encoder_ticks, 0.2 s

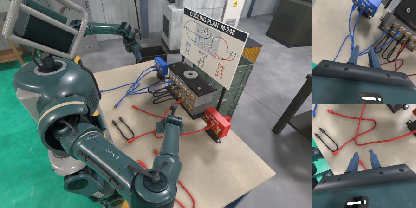R joints 110 68 -126 124 -83 38 -18, 405 -186 170, 23 51 -83, 92 -40 0, 31. L joints 113 68 -103 114 -100 85 65, 475 337 290, 37 14 -92, 32 -95 -1, 28. Torso joints 480. Base. Camera 118 -634 808, 33 67 -67, 90 -44 1
3298,2826,614,3462,1102,2486,1838,31,3335,2821,879,3348,910,3014,2784,28,480,0,0,2048

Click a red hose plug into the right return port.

3235,2867,625,3420,1235,2537,1519,31,3335,2821,878,3348,910,3014,2784,28,480,0,0,2048
